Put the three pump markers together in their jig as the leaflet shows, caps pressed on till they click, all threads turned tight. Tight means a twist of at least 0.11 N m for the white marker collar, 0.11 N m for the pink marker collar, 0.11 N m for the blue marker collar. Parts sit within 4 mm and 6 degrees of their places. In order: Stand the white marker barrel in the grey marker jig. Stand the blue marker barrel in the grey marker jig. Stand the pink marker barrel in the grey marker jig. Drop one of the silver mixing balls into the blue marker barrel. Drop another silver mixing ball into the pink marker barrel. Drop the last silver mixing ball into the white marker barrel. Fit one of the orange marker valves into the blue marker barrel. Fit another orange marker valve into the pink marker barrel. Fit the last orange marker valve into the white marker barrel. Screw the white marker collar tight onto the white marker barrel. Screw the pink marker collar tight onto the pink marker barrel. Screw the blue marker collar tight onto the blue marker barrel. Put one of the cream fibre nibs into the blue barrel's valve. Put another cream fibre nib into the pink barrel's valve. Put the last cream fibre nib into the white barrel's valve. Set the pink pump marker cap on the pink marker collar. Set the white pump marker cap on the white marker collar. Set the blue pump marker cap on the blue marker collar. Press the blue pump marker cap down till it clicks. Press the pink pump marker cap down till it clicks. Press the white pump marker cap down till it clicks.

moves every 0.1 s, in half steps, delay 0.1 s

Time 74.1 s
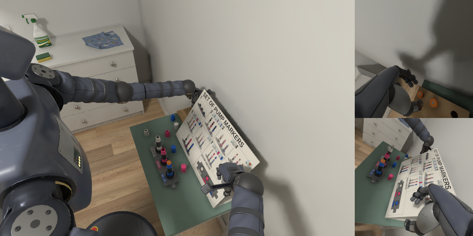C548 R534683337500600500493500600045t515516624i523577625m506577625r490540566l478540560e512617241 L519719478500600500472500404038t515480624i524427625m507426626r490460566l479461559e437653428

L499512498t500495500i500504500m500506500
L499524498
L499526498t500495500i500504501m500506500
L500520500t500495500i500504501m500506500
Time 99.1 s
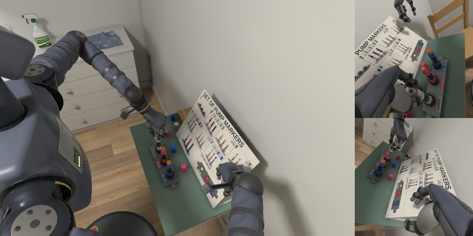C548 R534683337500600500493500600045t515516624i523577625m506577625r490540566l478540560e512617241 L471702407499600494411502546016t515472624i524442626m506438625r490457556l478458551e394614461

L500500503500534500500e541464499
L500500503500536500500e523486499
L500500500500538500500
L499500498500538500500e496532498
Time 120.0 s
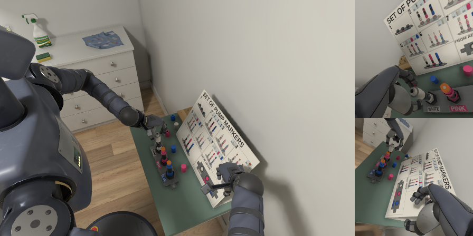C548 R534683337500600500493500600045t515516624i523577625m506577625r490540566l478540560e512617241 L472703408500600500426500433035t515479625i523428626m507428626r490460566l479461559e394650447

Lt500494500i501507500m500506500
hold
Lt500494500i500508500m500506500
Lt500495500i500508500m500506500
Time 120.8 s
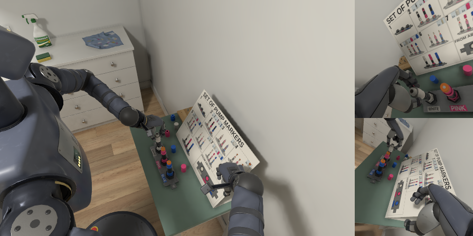C548 R534683337500600500493500600045t515516624i523577625m506577625r490540566l478540560e512617241 L472703408500600500426500433020t514474625i524439626m507438626r490460566l479461559e394650447

Lt502479494i498509497m499506496l501500497
Lt502483495m500506497r500500497
L500500500500506500500r500500497l501499497
L500500500500524500500i499510497r500500497
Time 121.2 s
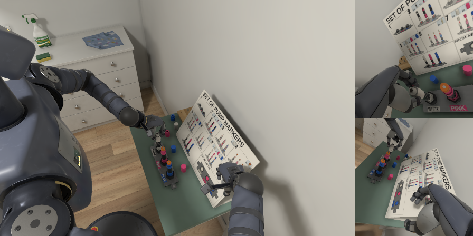C548 R534683337500600500493500600045t515516624i523577625m506577625r490540566l478540560e512617241 L472703408500600500425500434018t515471624i524438626m506438625r490460563l479461557e394650447

L500500500500548500500r500500497l500500498
L500500500498578501500r500500497l500500498
L499500498498596501500t502481494i498511496m500507496l500500498
L497500500499596498500t502479493i497512496m500508496r500499498l500499498
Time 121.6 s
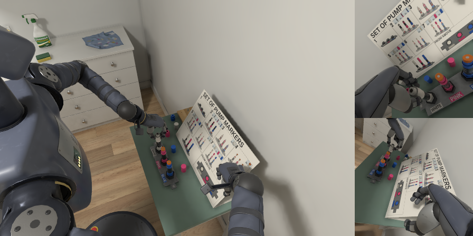C548 R534683337500600500493500600045t515516624i523577625m506577625r490540566l478540560e512617241 L472703408499600500404499473018t515471624i525439626m506438625r490460559l479460553e389642452

L499500498497590500500t503478492m500509496
L500500500497578500500t503478493r500499498l500499499e511440522
L500498500499566498500r499499499l500499499e525442520
L500498500500560500500i498513496e533448517
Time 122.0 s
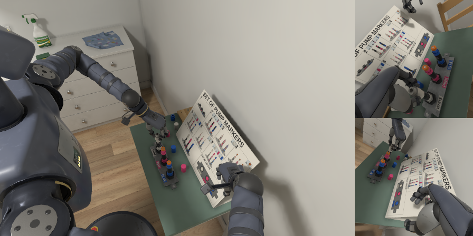C548 R534683337500600500493500600045t515516624i523577625m506577625r490540566l478540560e512617241 L472703408499600500406499535017t514471624i524439626m507438625r490459557l478459552e386628458

L500500500500558500500
L500500503500558500500r500498499
L498500501498560501500
L500500500498560501500e534500500
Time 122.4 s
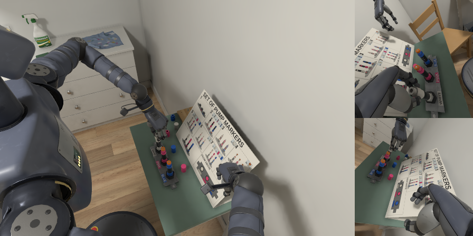C548 R534683337500600500493500600045t515516624i523577625m506577625r490540566l478540560e512617241 L472703408499600501430499571017t514471624i525439626m507438625r490457556l478459551e393620460

L499500498500568500500e541500499
L499500498500584500500
L500500500500600500500
L502500499497608500500e587516481
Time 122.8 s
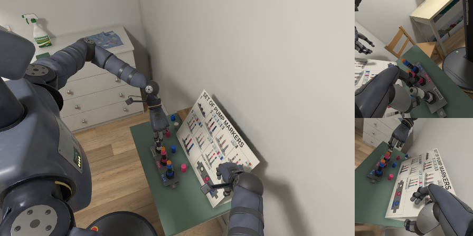C548 R534683337500600500493500600045t515516624i523577625m506577625r490540566l478540560e512617241 L471703408499600501480499598017t514471624i525439626m507438625r490457556l478459551e402621459

L499500498498610501500
L500498500500610500500t504478492
L500500500502610499500e589502466
L500500500502610499500
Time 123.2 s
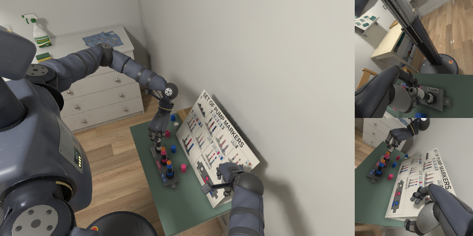C548 R534683337500600500493500600045t515516624i523577625m506577625r490540566l478540560e512617241 L472703408500600499559501581017t514471624i525439626m507437625r490457556l478459551e421624454

L498500501503610500500
L500500500503610500500e565490465
L500500500500604500500
L500500500500586500500
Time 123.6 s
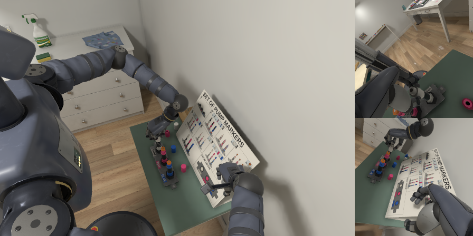C548 R534683337500600500493500600045t515516624i523577625m506577625r490540566l478540560e512617241 L471703408500600500599500512017t515471624i525439626m507437625r490457556l478459551e436623446

L500500500502560499500t504478493i496513495
L500500500502530499500
hold
hold
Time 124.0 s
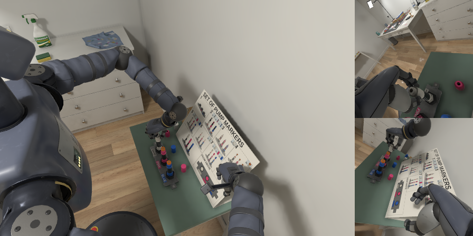C548 R534683337500600500493500600045t515516624i523577625m506577625r490540566l478540560e512617241 L471703408500600500597500475017t515471624i523439626m507438625r490457556l478459551e442622443

Lt503485496i499509497m499506498
L500500500500496500500t501496499i500502499m500501499
L500500500500488500500t500501500i500499500m500499500
L498500501500474500500t500502500i499498500m501497500e494498505
L497500500500438500500t500503500i499497500m500497500
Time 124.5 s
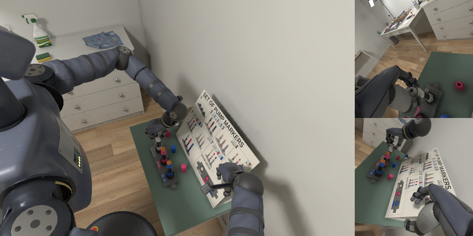C548 R534683337500600500493500600045t515516624i523577625m506577625r490540566l478540560e512617241 L472703408500600500598500479020t515472624i524437626m507437625r490457556l478459551e441622443

L500500500500406500500t500504500i500493500m500495500r500501501l500500501
L500500500500392500500t500506500i500491500m500494500r500502503l500500503e447510530
L498500501500390500500t500503500m500495500r500501503l500501503
L499500498499390498500i500497499r500501506l501502505e422502538
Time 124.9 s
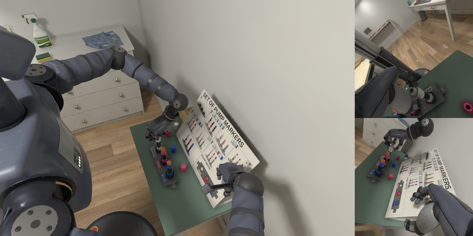C548 R534683337500600500493500600045t515516624i523577625m506577625r490540566l478540560e512617241 L472703408499600501592500540031t515477624i523430626m507431625r490458557l478459552e434624448

L499500498499390498500i500500499l500501503
L502498499500388500500l500500503e411492534
L500500500500388500500r500500502l500500502
L500500500500390497500r500500502
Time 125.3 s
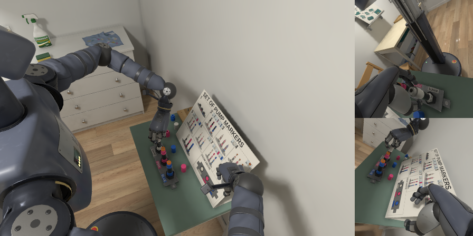C548 R534683337500600500493500600045t515516624i523577625m506577625r490540566l478540560e512617241 L472703408499600500531500595035t515478624i523428625m507428625r490459563l478460557e417624456

L499500498500394497500r500500502l501500501e413480519
L499498498499410498500l501500501
L500498497499428498500r500501501
L500500497502438499500l500501501
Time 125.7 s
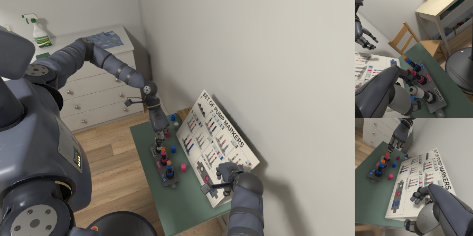C548 R534683337500600500493500600045t515516624i523577625m506577625r490540566l478540560e512617241 L472703408499600500456500590035t515478624i523428625m507428625r490459565l479460559e400620460

L500500497502440499500
L500498497500440500500e466514497
L499500498498440501500e457536492
L498500501500440500500e459548485
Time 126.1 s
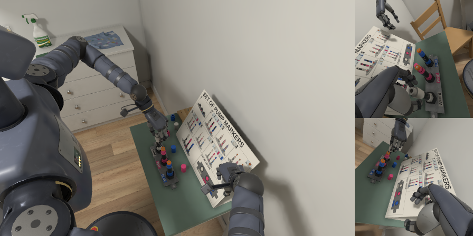C548 R534683337500600500493500600045t515516624i523577625m506577625r490540566l478540560e512617241 L472703408499600500420499561035t515478624i523428625m507428625r490460566l478461560e392620460

L500500503502434499500e466552482
L503500503502426499500
L504500502502418499500
L503500500502408499500
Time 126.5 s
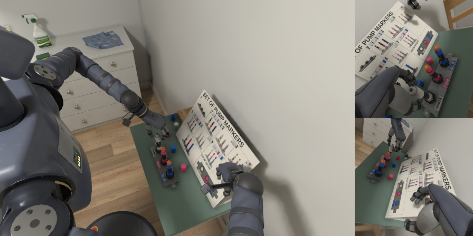C548 R534683337500600500493500600045t515516624i523577625m506577625r490540566l478540560e512617241 L471703408499600500401499515035t515478624i523428625m507428625r490460566l478461560e385631457

L503500500502398499500
L500498500502408499500
L500500500501430502500e542558466
L499502498501460502500
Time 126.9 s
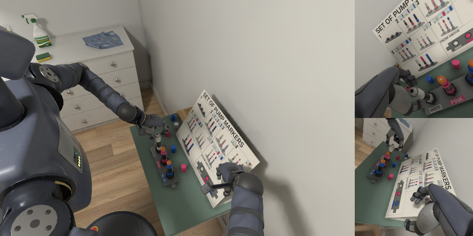C548 R534683337500600500493500600045t515516624i523577625m506577625r490540566l478540560e512617241 L472703408501600499415500448035t515478624i523428625m507428625r490460566l478461560e390646450

L500500500501486502500
L500500500
hold
Lt500496500i500502500m500503500
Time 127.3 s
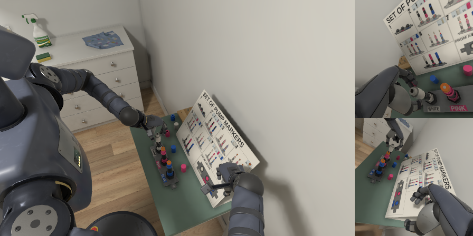C548 R534683337500600500493500600045t515516624i523577625m506577625r490540566l478540560e512617241 L472703408500600500426500433035t515478624i523428625m507428625r490460566l478461560e394650447

Lt500495500i500504500m500504500
Lt500495500m500504500
Lt500495500i500504500m500505500
Lt500496500i500504500m500505500
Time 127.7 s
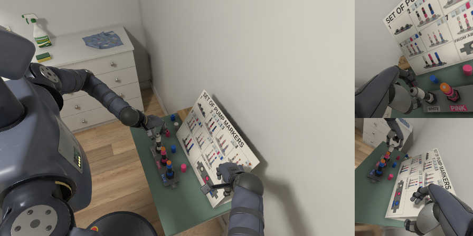C548 R534683337500600500493500600045t515516624i523577625m506577625r490540566l478540560e512617241 L472703408500600500425500433027t515474624i523431625m507432625r490460566l478461560e394650447

Lt500495500i500504500m500505500
Lt500501500i500504500m499500500
Lt500499499i500499500m499501500
Lt501489497i500503499m500505498r500500499l501500499
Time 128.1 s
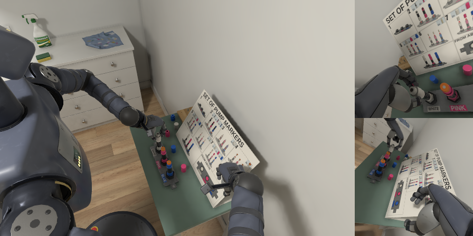C548 R534683337500600500493500600045t515516624i523577625m506577625r490540566l478540560e512617241 L472703408500600500425500433021t515472625i523435625m507436625r490460566l478461560e394650447

Lt502478493i499507497m500509496r500500497l501500497
L500500500500502500500t502476492i499511497m500511495
L500500500500516500500m499511495r500500497l501500497
L500500500500536500500r500500497l501499497
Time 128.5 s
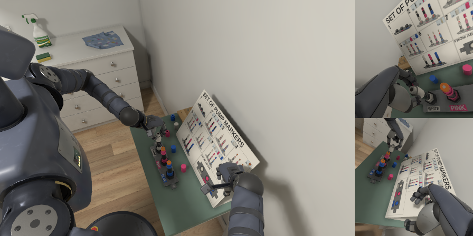C548 R534683337500600500493500600045t515516624i523577625m506577625r490540566l478540560e512617241 L472703408500600500425500434018t515469624i524435625m506437625r490460563l479461557e394650447

L500500500500566500500t503477492i498511496m499512495
L499500498498592501500t503476491i498512496r500500497l500500498
L499502498498598501500m500512495l500500498e470422536
L499502498497592500500r500499497l500500498
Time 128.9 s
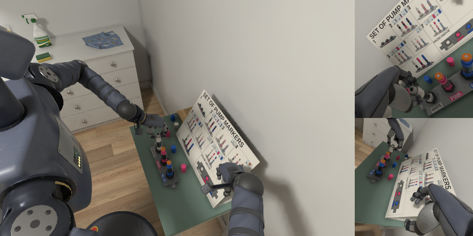C548 R534683337500600500493500600045t515516624i523577625m506577625r490540566l478540560e512617241 L472703408499600501403499475017t516469624i524436625m506438624r490460560l479460554e387639453

L500500500497584500500t501475490l500499498e501440523
L500500500499572498500e518446518
L500500500499562498500r499499499l500499499e530448516
L500500500498558501500t500478492i498511497m500510496l500499499
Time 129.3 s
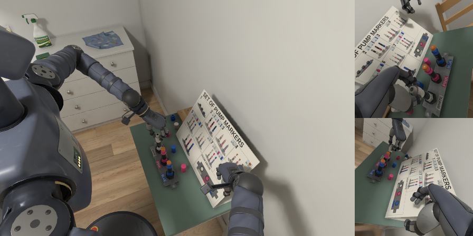C548 R534683337500600500493500600045t515516624i523577625m506577625r490540566l478540560e512617241 L472703408499600501407499537017t517469624i524436625m506438624r490459557l479460552e387626458

L500500500500558500500t499483494i498509497m500508497r500499499e539466509
L500500500500560500500r500499499l500499499
L500500500500560500500r500498499
L499500498498566501500t499483495i499508498
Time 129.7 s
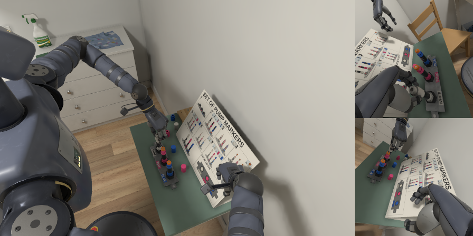C548 R534683337500600500493500600045t515516624i523577625m506577625r490540566l478540560e512617241 L472703408500600501432499573017t517469624i523436625m506437625r490458556l478459551e395619460

L497500497498582501500
L497500497498598501500m500507497
L500500497497606500500t499481494i499509498m500508497e582514482
L502500499499608498500t500479492i498510497m500509496
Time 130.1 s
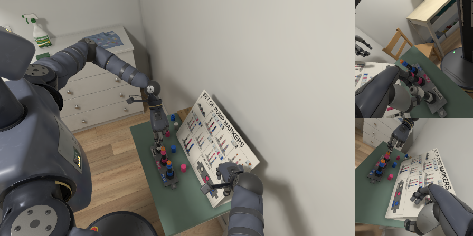C548 R534683337501600500493500600045t515516624i523577625m506577625r490540566l478540560e512617241 L471703408499600501485499599018t516469624i524436625m506437625r490457556l478458550e405622459

L500500500500610500500t500476491i498511496m499511496
L497500500501610502500t500475491i498512496m499512495e590504467
L498500501503608500500
L498500501502606499500
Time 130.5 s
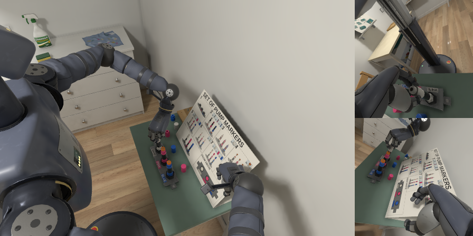C548 R534683337500600500493500600045t515516624i523577625m506577625r490540566l478540560e512617241 L471703408500600499562501578017t516469624i523436625m505437625r490457556l478458550e425624453

L498500501500594500500e556494470
L498500501501576502500
L498500501503562500500t496476491i499513496m501509496
L497500503500552500500t493476490
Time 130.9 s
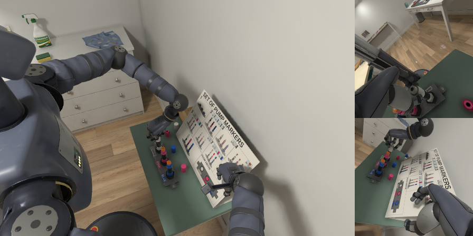C548 R534683337500600500493500600045t515516624i523577625m506577625r490540566l478540560e512617241 L472703408500600500598500520016t520468624i523435625m505439624r490457556l478458550e437623446

L498500504500542500500e518492490
L498500504503534500500t490476490
L498500504503520500500
L498500504500508500500t489476490
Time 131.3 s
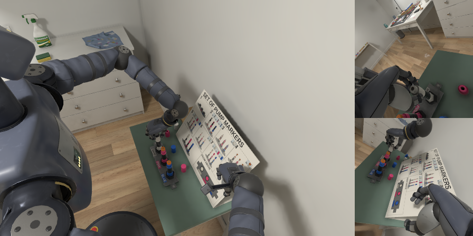C548 R534683337500600500493500600045t515516624i523577625m506577625r490540566l478540560e512617241 L471703408499600500599500487015t522468624i524435625m506440624r490457556l478458550e441622444

hold
Lt487476490i498514495m500507496
L498500501500500500500
hold
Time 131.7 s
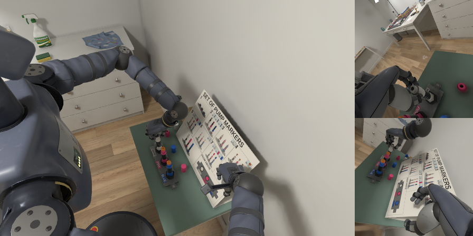C548 R534683337500600500493500600045t515516624i523577625m506577625r490540566l478540560e512617241 L471703408499600500599501484016t522468624i524435625m506440624r490457556l478458550e441622443

L498500501t487476490
hold
L498500501500500500500
hold
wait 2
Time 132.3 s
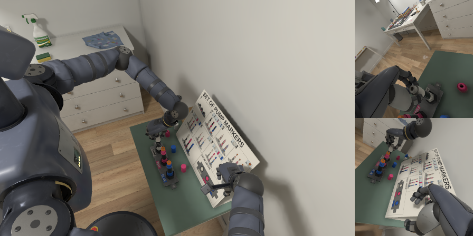C548 R534683337500600500493500600045t515516624i523577625m506577625r490540566l478540560e512617241 L472703407499600499599501485016t520468624i524435625m505439624r490457556l478458550e441622443

Lt490478491i499513496m501508497
Lt493489497i499506499m501504499
Lt499500500i499500500m500499500
L498500501t500502500i500498500m500498500
Lt499502500i500497500m500497500
Lt499503500i500496500m500496500
Lt497508500i500494500m500491500r500502502l500501502
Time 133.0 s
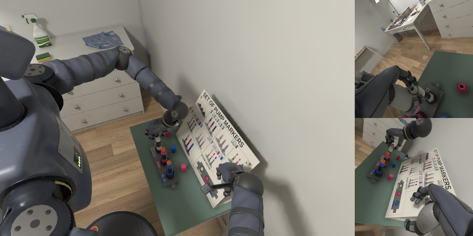C548 R534683337500600500493500600045t515516624i523577625m506577625r490540566l478540560e512617241 L472703408499600499599501484021t521471624i524432625m505437625r490457556l478458550e441622443

Lt496508500i500497500m500491500r500501504l500501503
Lt496505500m501494501r500503504l501502506
Lt497502500r500501506l501501503
Lt498500500r500500504
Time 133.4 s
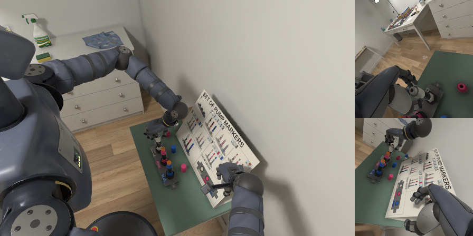C548 R534683337500600500493500600045t515516624i523577625m506577625r490540566l478540560e512617241 L472703408499600499599501484035t517479624i523428625m505428625r490459559l478460554e441622443

Lr500500504l500500502
hold
Lr500500502
Ll500500502
Lt499501500i500499500r500500501
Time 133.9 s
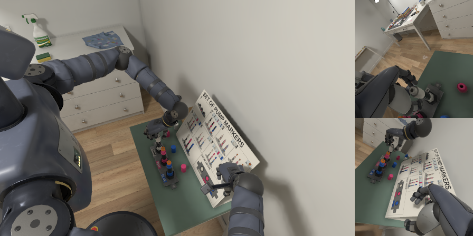C548 R534683337500600500493500600045t515516624i523577625m506577625r490540566l478540560e512617241 L472703408499600499599501484036t516479624i523428625m506427626r490460565l478460557e441622443

L498488501502500499500t499505500i500495500m500496500
L500468503
L501456507502490499500t500503500l501501501
L502458509500474500500
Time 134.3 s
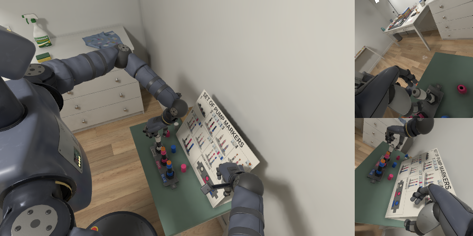C548 R534683337500600500493500600045t515516624i523577625m506577625r490540566l478540560e512617241 L472699408500600500599500485044t515483624i523424625m506424626r490460566l478460559e441620444

L503472510500458500500
L505486512500444500500
L503494510500438500500e469500519
L503496510500438500500e469496519
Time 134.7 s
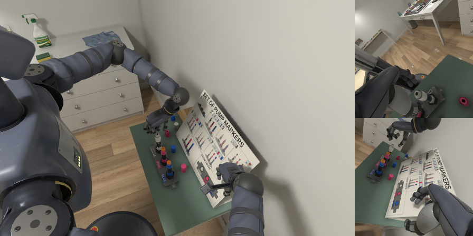C548 R534683337500600500493500600045t515516624i523577625m506577625r490540566l478540560e512617241 L472693410500600500598500520044t515483624i523423625m506424626r490460566l479461560e436619448

L503496510500438500500e464498520
L503496510499436498500e462502520
L503498510499436498500e454504521
L503498513500438500500e456498519
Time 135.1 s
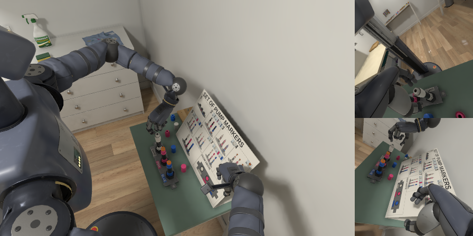C548 R534683337500600500493500600045t515516624i523577625m506577625r490540566l478540560e512617241 L473693412500600500577500563044t515483624i523423625m506424626r490460566l479461560e429618452

L503500513500438500500
L505500512499436498500
L503500510499438498500
L503500510500438500500
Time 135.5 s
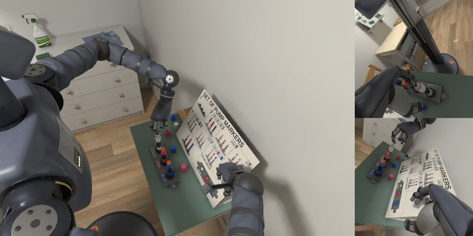C548 R534683337500600500493500600045t515516624i523577625m506577625r490540566l478540560e512617241 L474693415500600500539500592044t515483624i523423625m506424626r490460566l479461560e418618456

L503500510500438500500e446490514
L502502511502438499500e448486513
L503504510502436499500
L505504512499436498500
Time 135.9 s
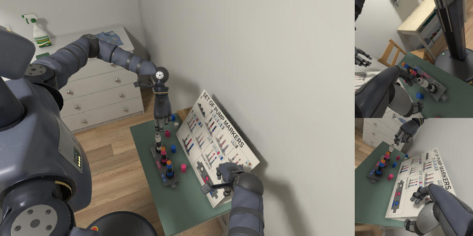C548 R534683337500600500493500600045t515516624i523577625m506577625r490540566l478540560e512617241 L475693418500600501492499600044t515483624i523423625m506424626r490460566l479461560e407617459

L505506515499438498500
L504510517500438500500
L506512516500438500500
L506512516500436500500
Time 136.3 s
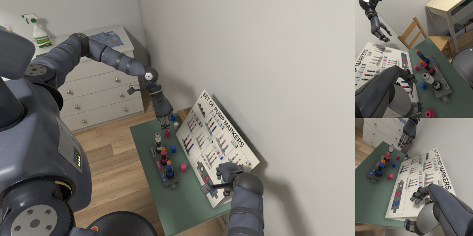C548 R534683337500600500493500600045t515516624i523577625m506577625r490540566l478540560e512617241 L476695421500600500446500584044t515483624i523423625m506424626r490460566l479461560e397616461

L505514515500438500500e476484502
L505514515502440499500
L505514512500442500500
L503516510500442500500e479520497
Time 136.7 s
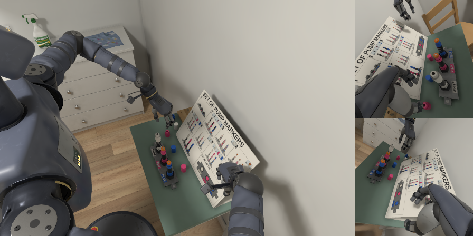C548 R534683337500600500493500600045t515516624i523577625m506577625r490540566l478540560e512617241 L478698424500600501414500552044t515483624i523423625m506424626r490460566l479461560e392613461

L505516512500442500500e478538493
L505516515500438500500
L505516515502436499500
L508518512502436499500
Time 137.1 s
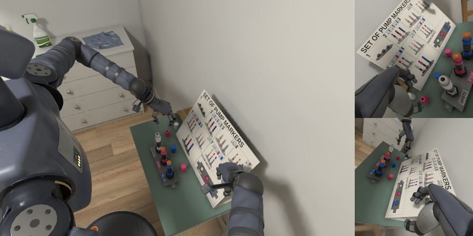C548 R534683337500600500493500600045t515516624i523577625m506577625r490540566l478540560e512617241 L478701427499600500400499509044t515483624i523423625m506424626r490460566l479461560e388619460

L508518512502436499500
L506518513502436499500
L505518512500436500500
L503518510500436500500
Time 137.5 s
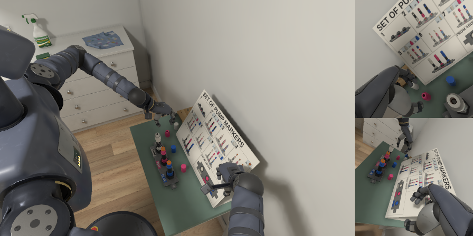C548 R534683337500600500493500600045t515516624i523577625m506577625r490540566l478540560e512617241 L480705430500600500408500462044t515483624i523423625m506424626r490460566l479461560e390628458

L505524512502442499500
L506540513502462499500e529532488
L507552515500482500500
L505546512
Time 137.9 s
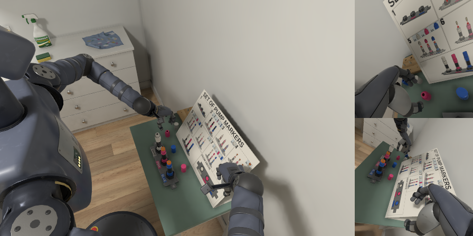C548 R534683337500600500493500600045t515516624i523577625m506577625r490540566l478540560e512617241 L481713432500600500427500432044t515483624i523423625m506424626r490460566l479461560e396636455

L501532504
L498516501
hold
hold
